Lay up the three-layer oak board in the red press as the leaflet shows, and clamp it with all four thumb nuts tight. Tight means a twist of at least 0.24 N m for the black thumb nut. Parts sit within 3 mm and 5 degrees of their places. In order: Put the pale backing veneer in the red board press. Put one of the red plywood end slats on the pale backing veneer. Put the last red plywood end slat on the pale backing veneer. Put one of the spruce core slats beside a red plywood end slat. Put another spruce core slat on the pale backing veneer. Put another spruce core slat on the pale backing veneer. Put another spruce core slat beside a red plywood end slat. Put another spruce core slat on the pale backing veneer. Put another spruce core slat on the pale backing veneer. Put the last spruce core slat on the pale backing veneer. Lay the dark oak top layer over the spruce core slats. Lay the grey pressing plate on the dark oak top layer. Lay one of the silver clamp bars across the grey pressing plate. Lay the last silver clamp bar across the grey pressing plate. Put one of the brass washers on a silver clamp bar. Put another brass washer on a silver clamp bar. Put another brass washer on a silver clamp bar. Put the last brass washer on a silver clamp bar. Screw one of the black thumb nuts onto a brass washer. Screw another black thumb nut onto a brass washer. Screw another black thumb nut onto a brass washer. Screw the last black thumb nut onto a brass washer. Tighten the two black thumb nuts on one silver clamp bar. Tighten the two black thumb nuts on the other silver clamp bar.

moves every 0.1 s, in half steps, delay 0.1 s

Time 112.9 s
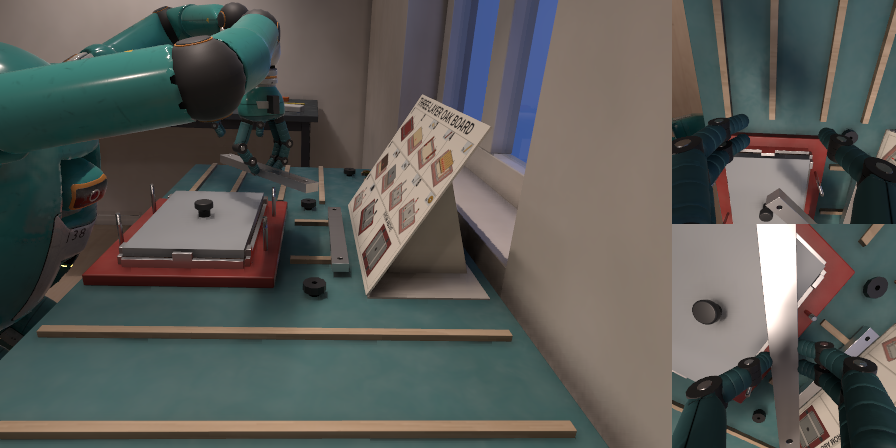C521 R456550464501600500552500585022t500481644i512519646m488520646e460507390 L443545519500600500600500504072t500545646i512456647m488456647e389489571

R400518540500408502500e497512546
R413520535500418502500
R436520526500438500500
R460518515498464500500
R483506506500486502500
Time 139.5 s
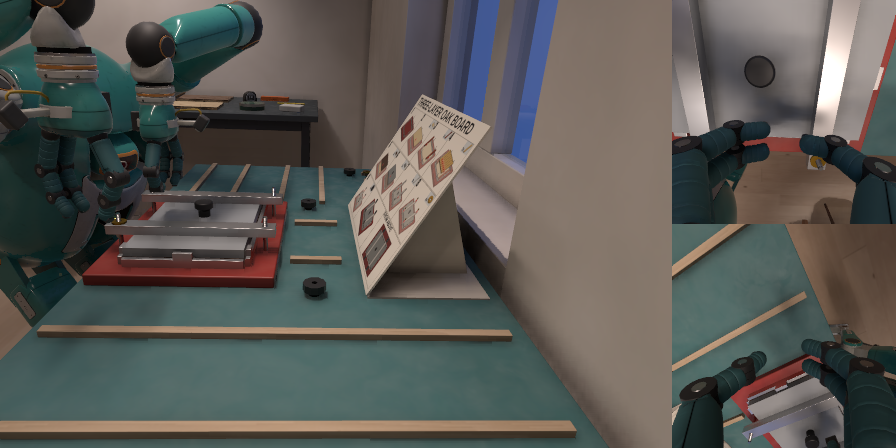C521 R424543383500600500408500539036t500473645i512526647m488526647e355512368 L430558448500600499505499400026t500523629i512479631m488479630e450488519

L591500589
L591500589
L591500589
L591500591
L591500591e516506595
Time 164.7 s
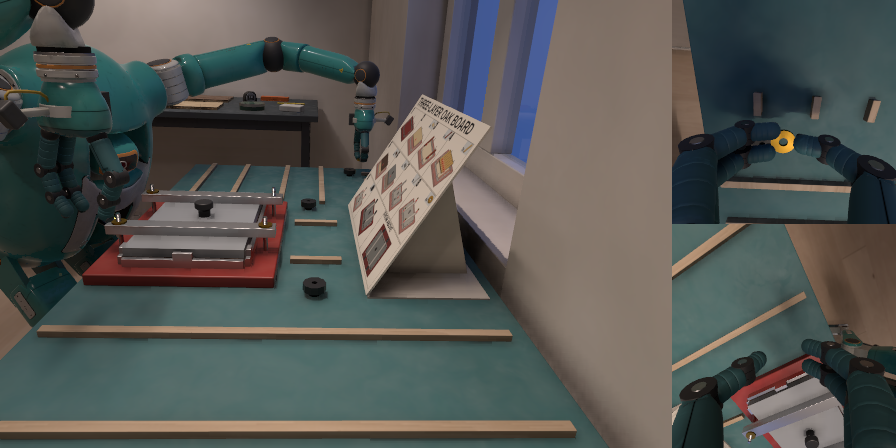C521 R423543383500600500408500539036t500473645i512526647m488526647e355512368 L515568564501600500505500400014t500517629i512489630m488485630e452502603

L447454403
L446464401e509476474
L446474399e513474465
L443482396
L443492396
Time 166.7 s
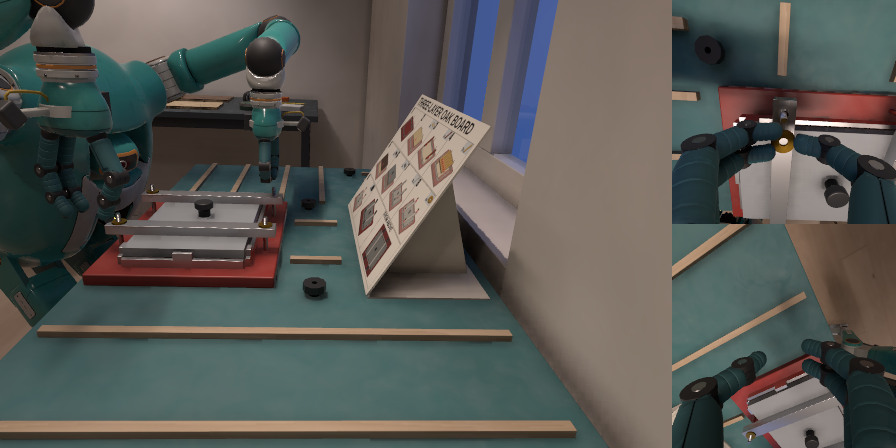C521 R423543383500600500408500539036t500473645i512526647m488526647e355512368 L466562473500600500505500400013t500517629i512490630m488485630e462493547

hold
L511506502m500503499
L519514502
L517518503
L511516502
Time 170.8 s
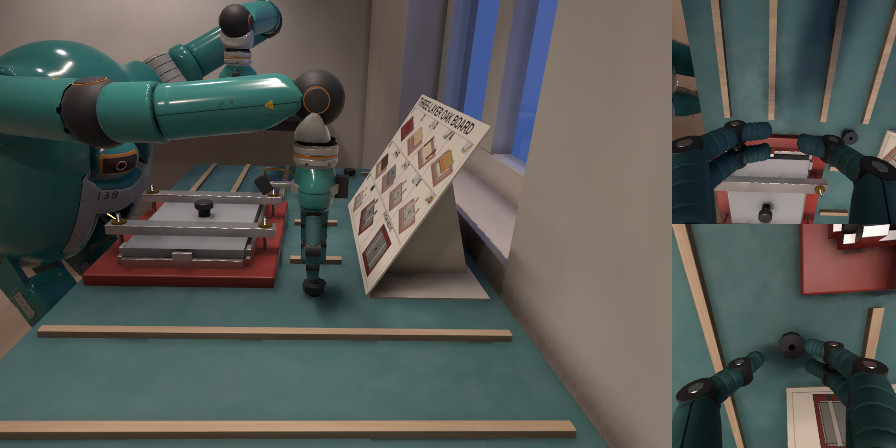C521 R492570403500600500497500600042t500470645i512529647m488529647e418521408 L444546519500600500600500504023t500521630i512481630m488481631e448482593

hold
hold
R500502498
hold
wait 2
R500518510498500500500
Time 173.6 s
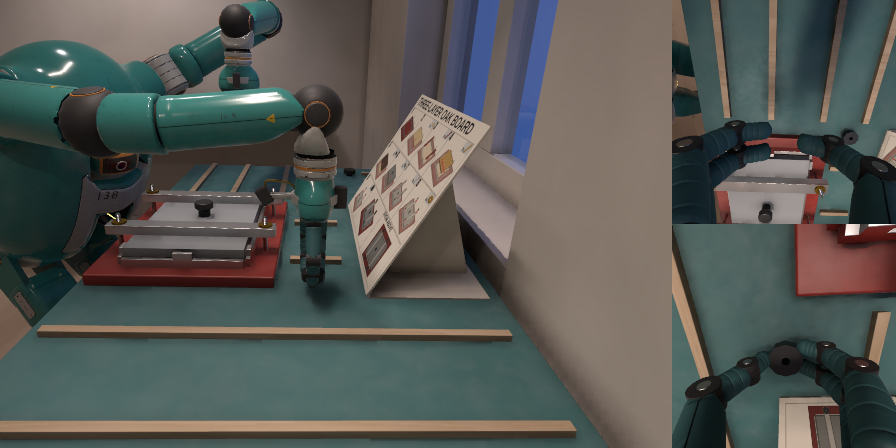C521 R491571405500600499494501600025t500479644i512521646m488521646e416522405 L444546519500600500600500504023t500521630i512481630m488481631e448482593

R439444519502466502500e451482433
R417442524502454502500
R402440529500446502500
R393446533500438502500e425468434
R385460535503434503500e422466441
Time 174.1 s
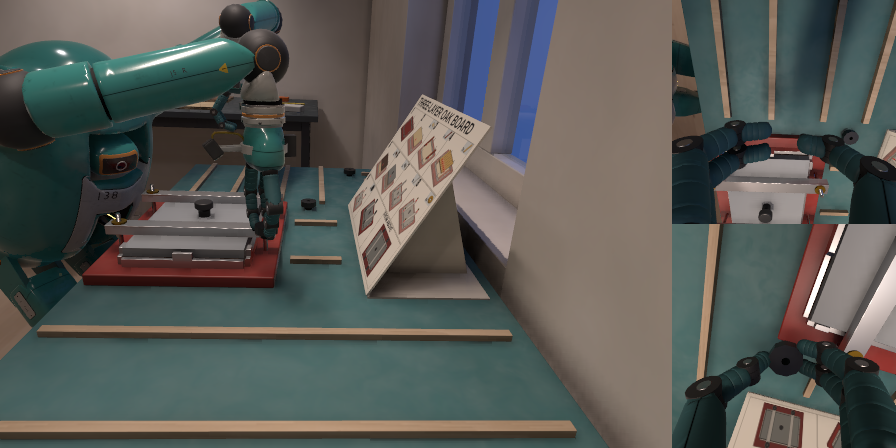C521 R467555412501600498450502587025t500479644i512521646m488521646e399515386 L444546519500600500600500504023t500521630i512481630m488481631e448482593

R379476536503432505500e426482448
R377492536503430505500e425492455
R377500536503430503500
R377502538502430502500
R377510538503430503500
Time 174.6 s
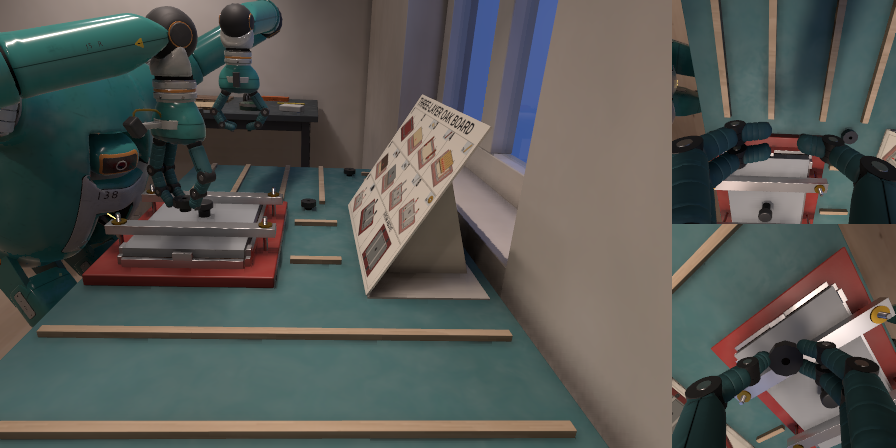C521 R434553421501600499408501539025t500479644i512521646m488521646e378512374 L444546519500600500600500504023t500521630i512481630m488481631e448482593

R379510536501430504500
R396510530500440502500
R421508523502454502500
R454504514503472503500
R483502506
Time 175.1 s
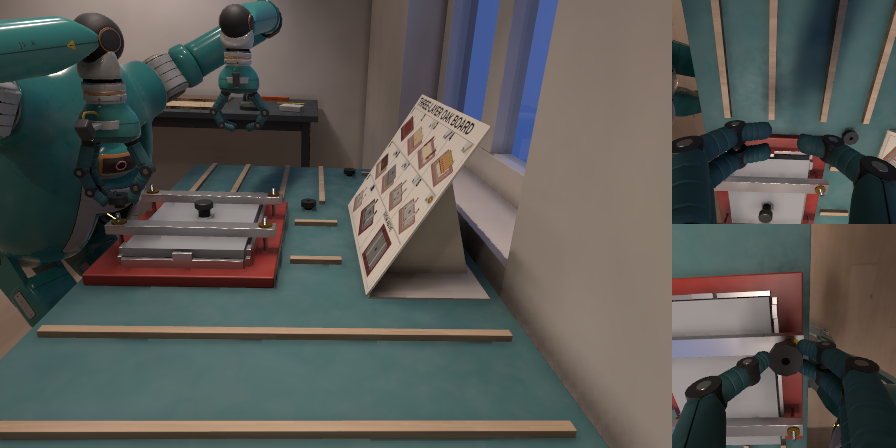C521 R409555428501600499400501492025t500479644i512521646m488521646e364510370 L444546519500600500600500504023t500521630i512481630m488481631e448482593

hold
hold
R502508502502484502500
R505516503502470500500e500502500
R507514503502464500500
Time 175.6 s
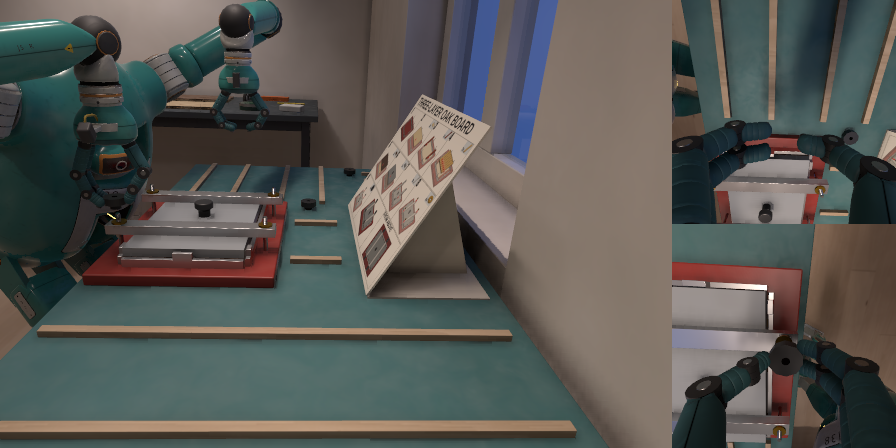C521 R409557429500600500402500480025t500479644i512521646m488521646e364511370 L444546519500600500600500504023t500521630i512481630m488481631e448482593

R504508501500464500500
R498506500500466500500
R494504501500466500500
R496502499500464500500
R501502496500464500500
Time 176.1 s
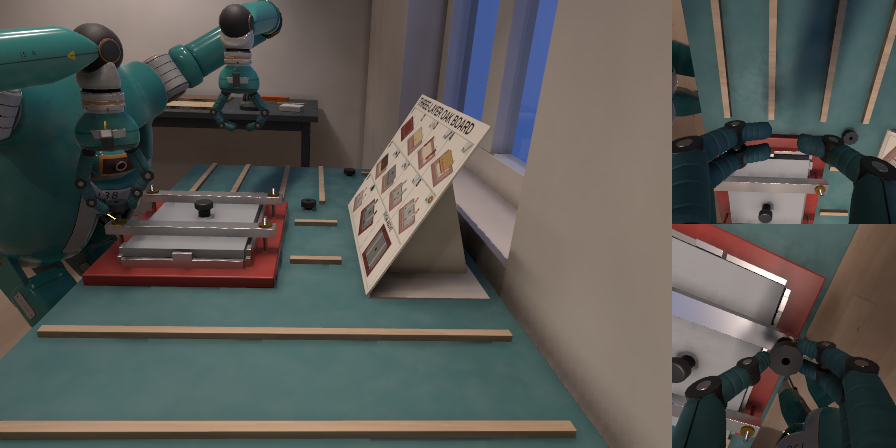C521 R409559429500600501415500448025t500479644i512521646m488521646e364512370 L444546519500600500600500504023t500521630i512481630m488481631e448482593

R502504498500466500500
R500508502500468500500
R500510502500480498500
R500510502
R500506500500500500500
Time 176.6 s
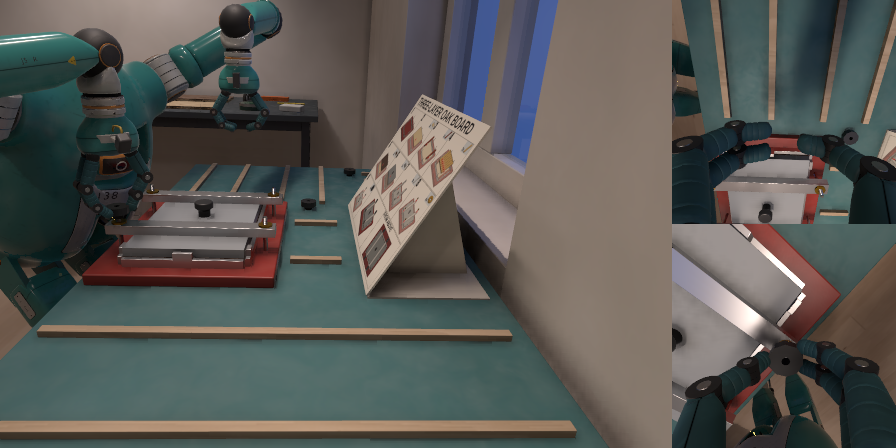C521 R409561429500600500428500430025t500479644i512521646m488521646e364514370 L444546519500600500600500504023t500521630i512481630m488481631e448482593

hold
hold
R500502500500536500500
R500502500500574500500
R500502500500596500500e496488501
R500502500500608500500
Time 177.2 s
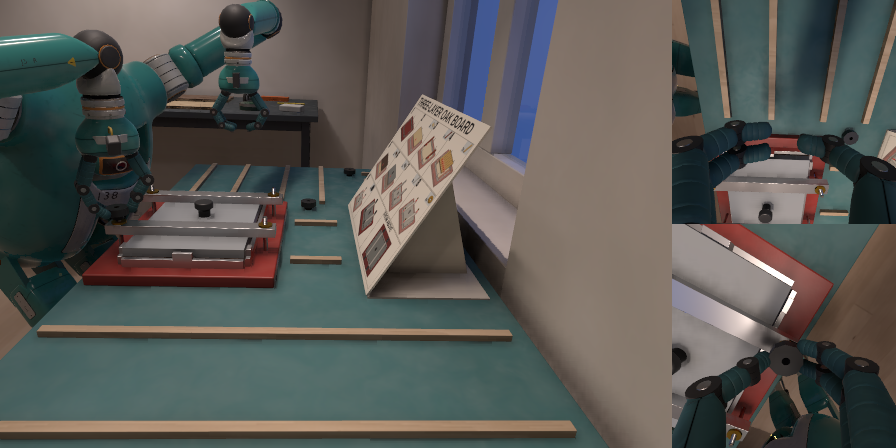C521 R409561429500600500405500469025t500479644i512521646m488521646e364512370 L444545519500600500600500504023t500521630i512481630m488481631e448481593

R500502498500614500500
R500502498500614500500
R500502500500614500500
R498502500502612500500e492488502
R498502500502612500500
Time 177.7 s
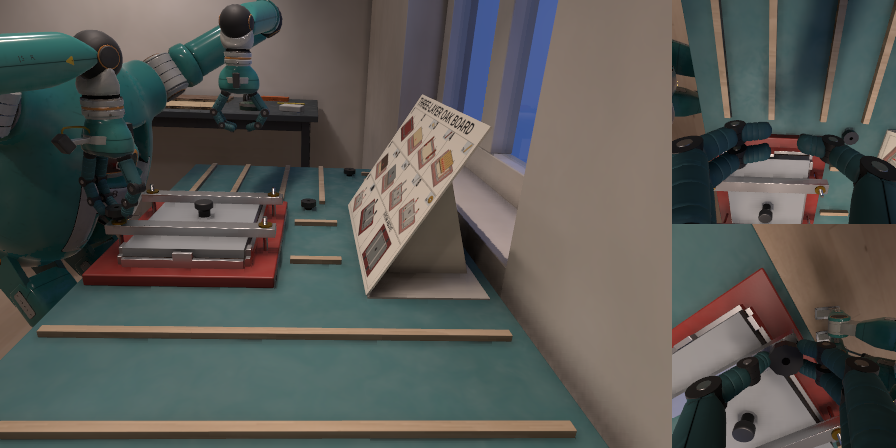C521 R409561428500600500427500569025t500479644i512521646m488521646e362510370 L444546519500600500600500504023t500521630i512481630m488481631e448481593

R498502502500614502500
R498502502500614502500
R498502502500614500500e496488501
R498502502500614500500
R501502504500614500500
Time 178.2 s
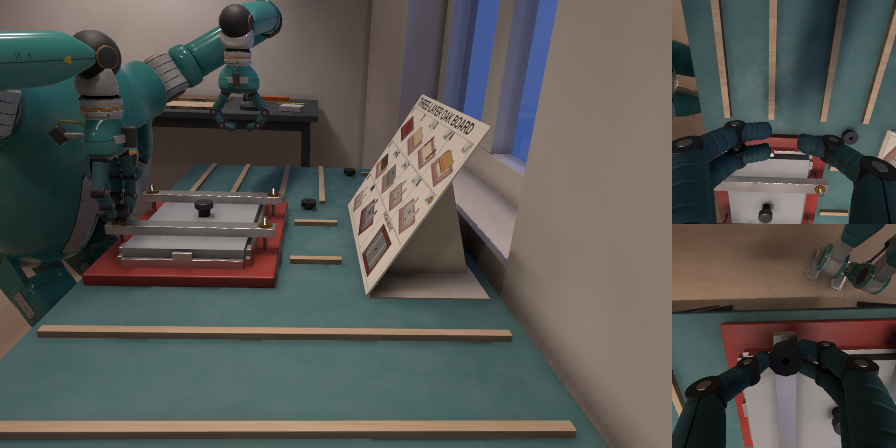C521 R408561428500600500526500597025t500479644i512521646m488521646e362508370 L444545519500600500600500504023t500521630i512481630m488481631e448481593

R501502504502612500500
R501502504502612500500
R501502504500614500500
R503502503500614500500e503490503
R503502503500612500500
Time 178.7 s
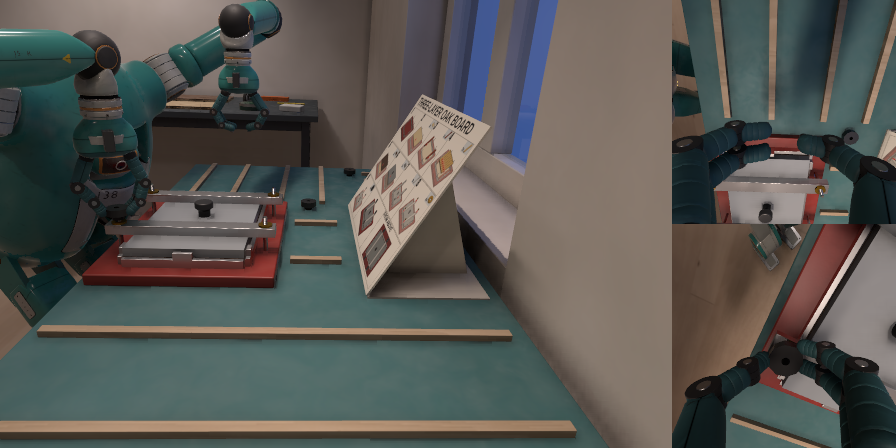C521 R408561429500600500594500533025t500479644i512521646m488521646e362506370 L444546519500600500600500504023t500521630i512481630m488481631e448482593

R502502502502612500500
R502502502502614500500
R502502502500614500500
R504502501500612500500e500490502
R504502501500612500500
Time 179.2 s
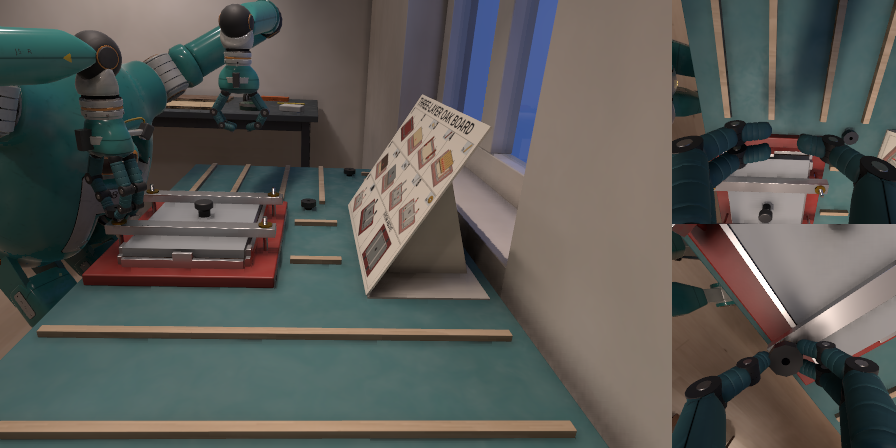C521 R409561429500600500575500433025t500479644i512521646m488521646e362505371 L444546519500600500600500504023t500521630i512481630m488481631e448482593

R504502499500614500500
R504502499500612500500
R502502500500602500500
R502502500500584500500
R502502500500550500500
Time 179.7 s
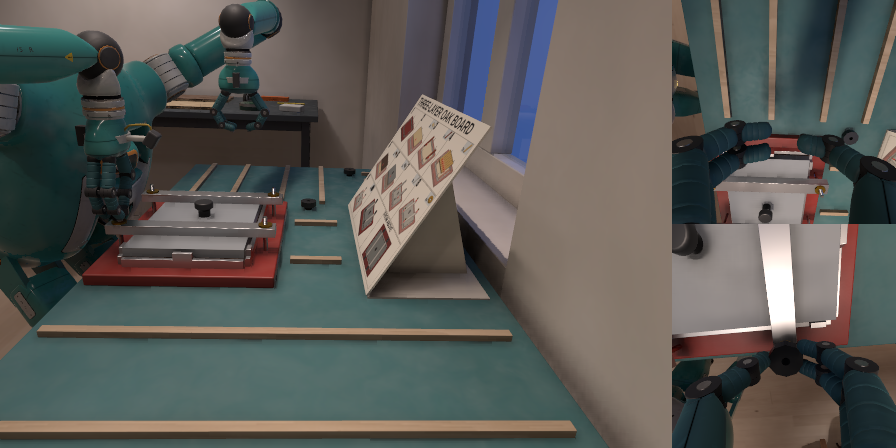C521 R409561429500600500483500401025t500479644i512521646m488521646e362504371 L444546519500600500600500504023t500521630i512481630m488481631e448482593

hold
hold
hold
Lt500502502i500497503m500498502
Lt500512510i500486511m500487511
Lt500532517i500467517m500467517
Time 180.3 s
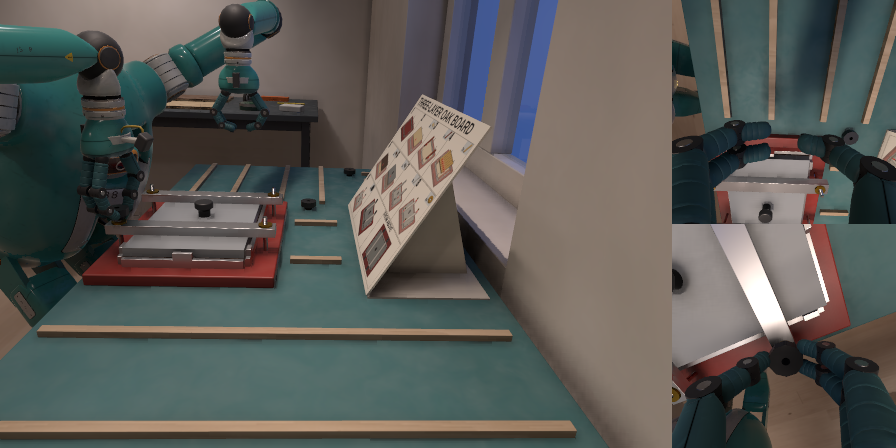C521 R409561429500600500469500405025t500479644i512521646m488521646e362504371 L444546519500600500600500504030t500524633i512477635m488477635e448482593

Lt500543514i500458514m500458514
Lt500538505i500464505m500464505
Li500480500
Lt500512498i500488498m500487498
hold
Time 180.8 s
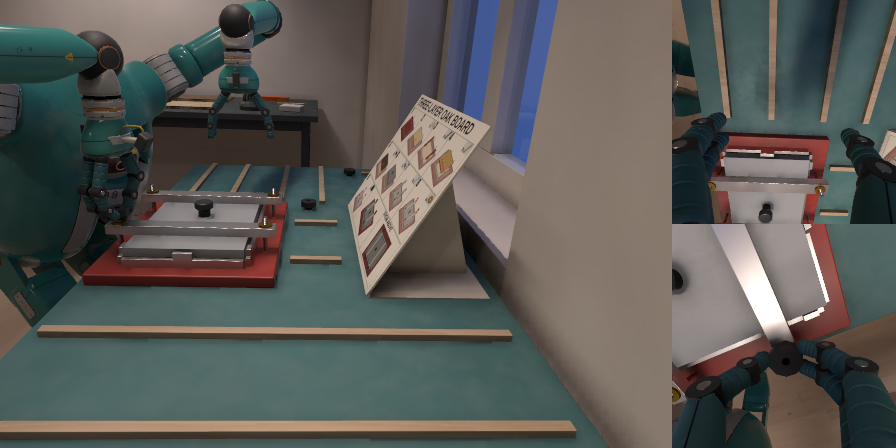C521 R409561429500600500469500405025t500479644i512521646m488521646e362504371 L444546519500600500600500504125t500572646i512430647m488430647e448482593

Li500496499
hold
Rt500513495i500489496m500489496 Lt500491500i500508500m500509500
Rt500499500i500499500m500499500 L500498500t500488500i500512500m500512500
R502500500t500499500i500501500m500501500 L500496500t500489500i500511500m500511500
R502498500t500499500 Lt500492499i500511499m500510499
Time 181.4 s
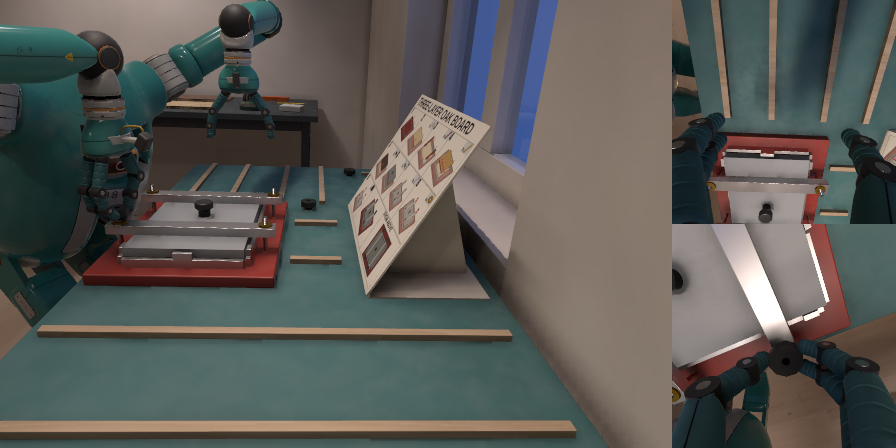C521 R409561429500600500469500405028t500477645i512522647m488522646e362504371 L444545519500600500600500504112t500565646i512436647m488436647e448481593

R502484500500496500500 L504486499500502500500t500494500i500511500m500511500
R502458498500492500500 L506462499500506500500t500494500i500511500m500511500
R504450489500470500500e488480503 L524474489500528500500t500494500i500512500m500512500
R507468476500432500500i500501500m500501500 L552520477500566500500t500493500i500512500m500511500
R511486465500404500500t500500501 L574556466500590500500t500492500i500512500m500511500
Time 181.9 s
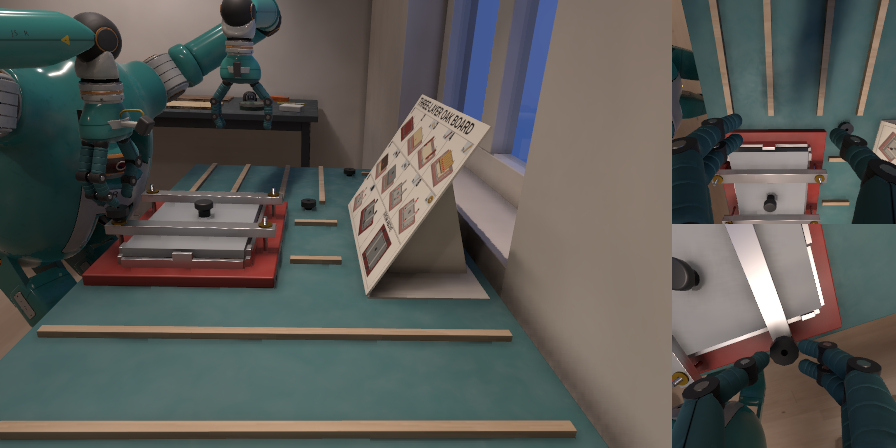C521 R410553427500600500487500401029t500476645i512523646m488522646e360501371 L448541517500600500599500487085t500555646i512453647m488452647e450483591

R512492463500396500500t500499501 L584566462500598500500t500492500i500512500m500512500e539538463
R512492463500396500500 L582568464500600498500t500491500i500512500m500512500e536540460
R511494465498394500500 L580568464500600498500t500491500i500505500m500510500e534542460
R511494465498394500500 L580568464500598498500t500491500i500505500m500505500e532544458
R512492463500394500500 L582568464500598498500t500490500m500504500e530546457
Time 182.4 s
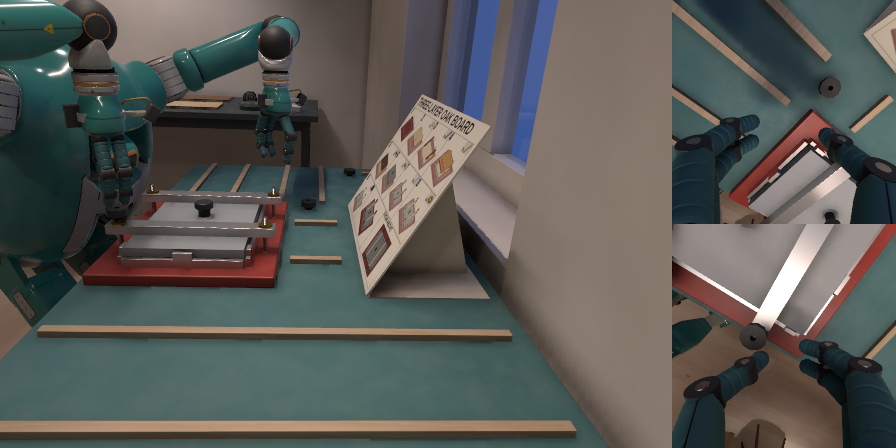C521 R413551418500600500575500434031t500476645i512524646m488524646e355503370 L470559507499600500549501413057t500542646i512468647m488468647e460494579

R511492463500394500500 L571560468500586498500t500496500i500501500m500501500e525544462
R511492465500396500500 L554546474498566498500t500497499i500505499m500505499e517532472
R511492465500396500500t500499500 L534528485498542498500t500496500i500501500m500501500
R511494465500394500500 L513512495500518498500t500495500i500501500
R511494465498394500500 Lt500499500
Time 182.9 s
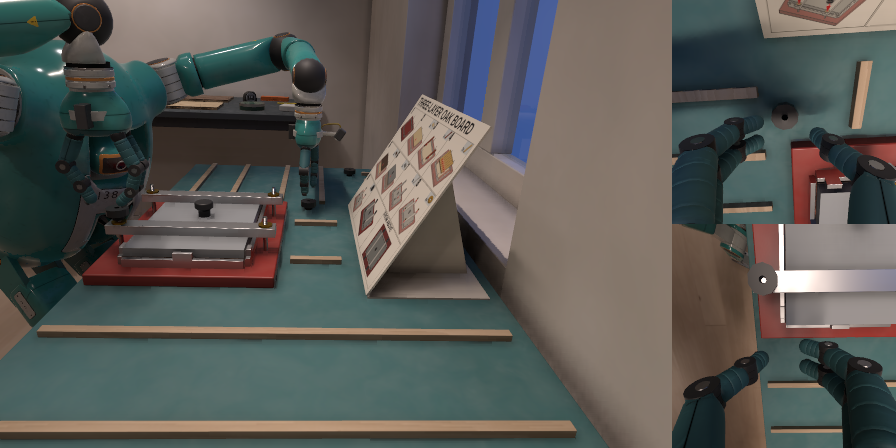C521 R416548408500600501596500528031t500475645i512524646m488524646e353504370 L485572501499600500489500401045t500534646i512472646m488472647e465502572

R511494463498394500500 Lt500496499i500503499m500503499
R511492463500396500500 Lt500498500i500499500m500499500
R511492465500396500500 Lt500498500i500499500m500499500
R511492465500394500500e498498500
R513494465498394500500e498496500
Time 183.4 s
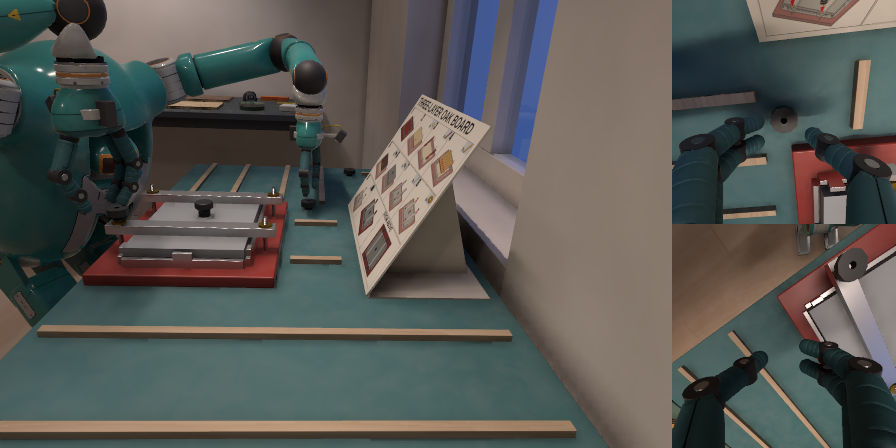C521 R419546398500600501529499596032t500475645i512524646m488524646e352505370 L484572501500600500489500401042t500530646i512471646m488472647e465502572

R513492465498394500500
R511494465498394500500
R511494465500396500500
R511492465500398502500
R510494469498408500500
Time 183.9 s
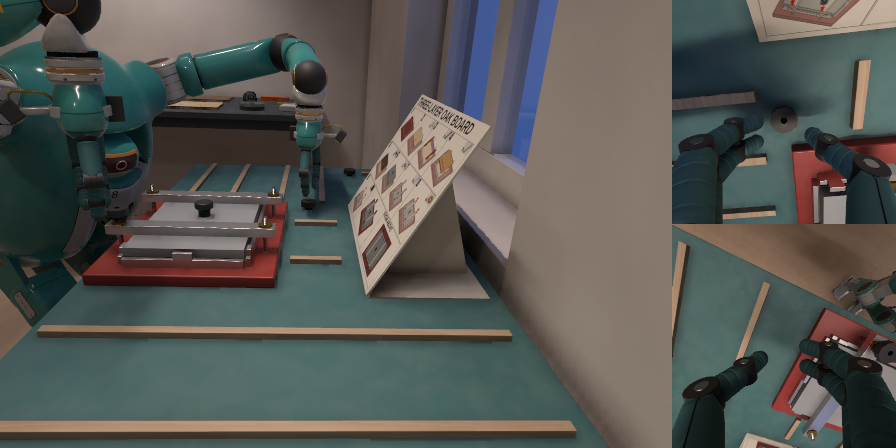C521 R423544388500600501435500576032t500475645i512524646m488524646e353506369 L484572501500600500489500401042t500530646i512471646m488471647e465502572

R507496476498428500500 L502500500
R503496485500456500500
R501498494500480500500
hold
hold
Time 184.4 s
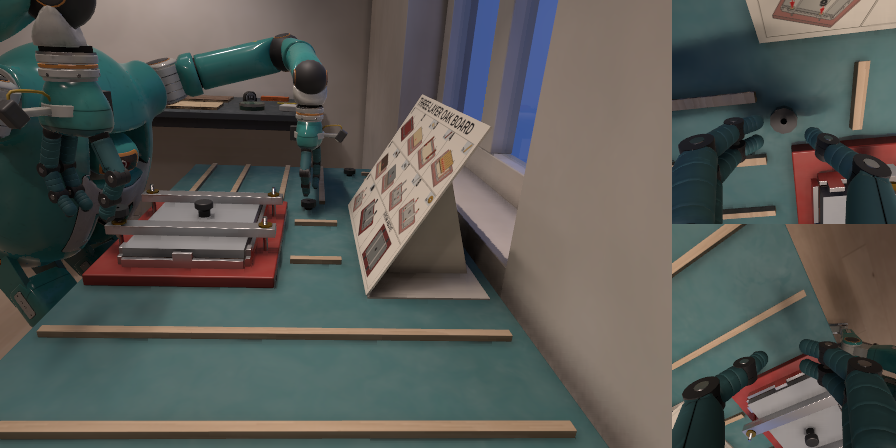C521 R424543383500600500408500538032t500475645i512524646m488524646e353506369 L485572501500600500489500401042t500530646i512471646m488471647e465502572

L502520498500502500500
L502538498
L502544500
L502536500
L500520500
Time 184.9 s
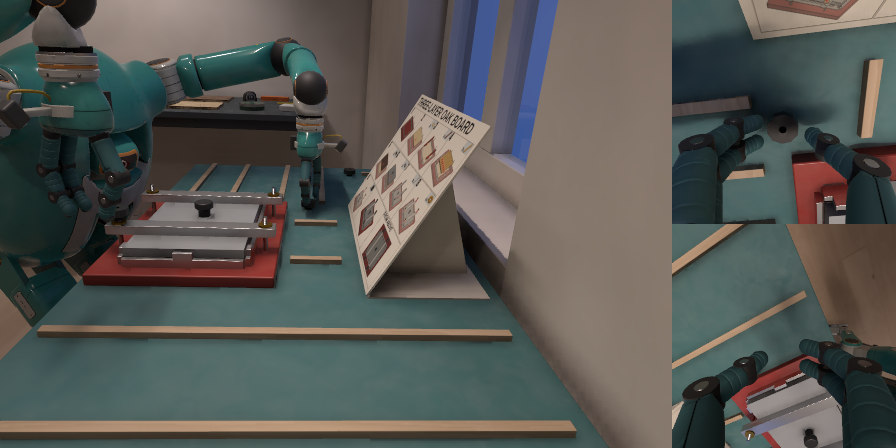C521 R424543383500600500408500538032t500475645i512524646m488524646e353506369 L485579501500600500488500401042t500530646i512471646m488471647e466506571

hold
L500500500
hold
Lt500496500i500504500m500504500
Lt500489500i500511500m500511500
Lt500493498i500505499m500506499
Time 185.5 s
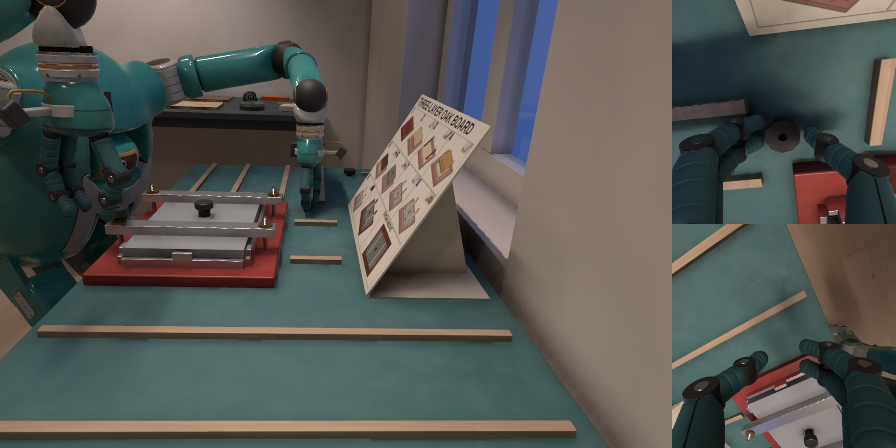C521 R424543383500600500408500538032t500475645i512524646m488524646e353506369 L485581501500600500488500401034t500526646i512475646m488475647e466506571

Lt500498500i500502500m500502500
Lt500498499i500501500m500502499
Lt500486496i500510498m500511497
Lt500476490i500518494m500519493
Lt500472487i500521492m500523491
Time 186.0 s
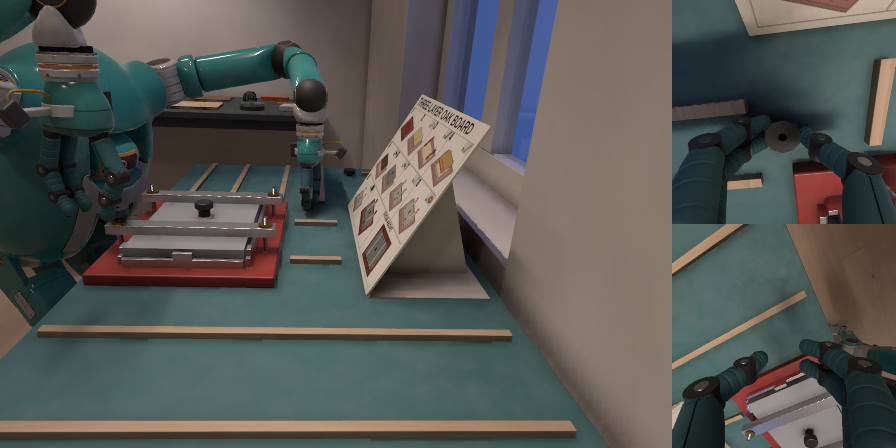C521 R424543383500600500408500538032t500475645i512524646m488524646e353506369 L485581501500600500488500401025t500521644i512480646m488478646e466506571

Lm500523491
L500492500t500474488
L500480498
L499464494500496500500
L497452488500484500500
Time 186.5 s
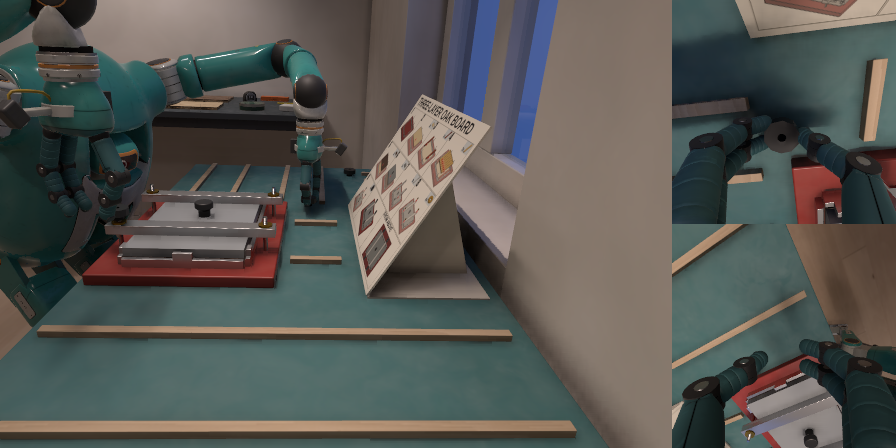C521 R424543383500600500408500538032t500475645i512524646m488524646e353506369 L485577500500600500490500401025t500520644i512480646m488478646e465504571

L492446465500454500500
L487444441500426500500e498468443
L484444424500408502500e495464427
Re498494500 L482448418500398502500e491466418
L482458418500396500500e487468419
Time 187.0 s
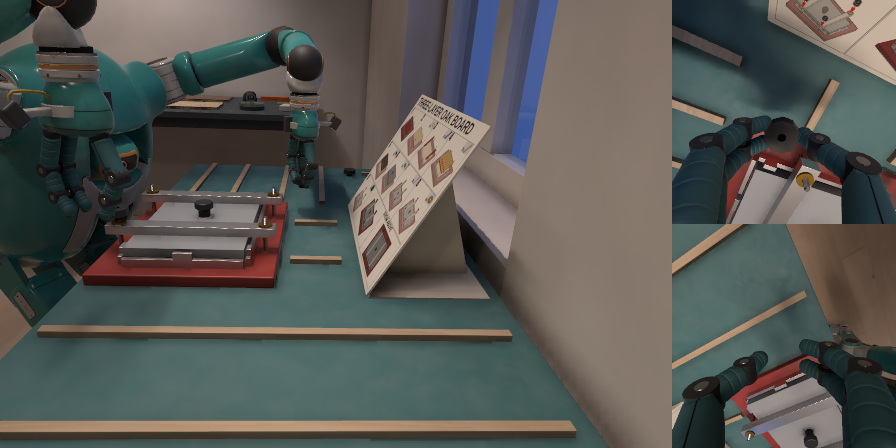C521 R424543383500600500408500538032t500475645i512524646m488524646e353506369 L482562484500600500556500417025t500520644i512480646m488478646e464496556

L482470418500394500500
L482484416500394500500
L482494416500396500500
L482498416500394500500
L482500418500394500500
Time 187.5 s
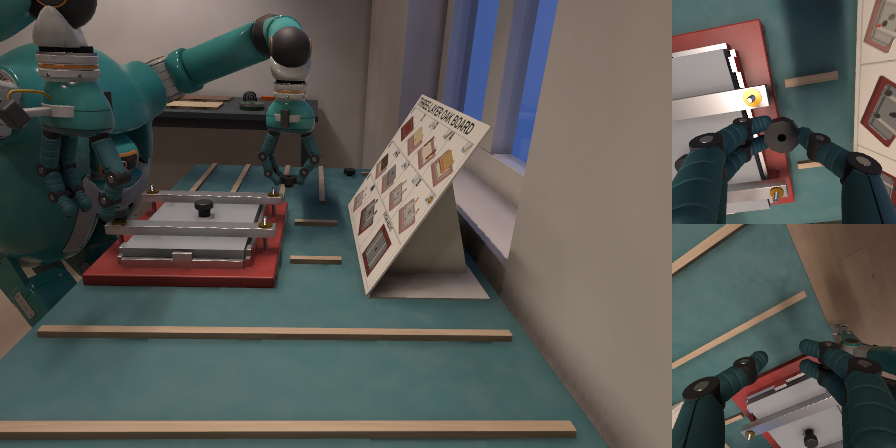C521 R424543383500600500408500538032t500475645i512524646m488524646e353506370 L477557461499600501600501503025t500520644i512480646m488478646e458492532

L482500418498396498500
L482502418498396498500
L482500418500396500500
L483500422500400500500
L486500435500418500500
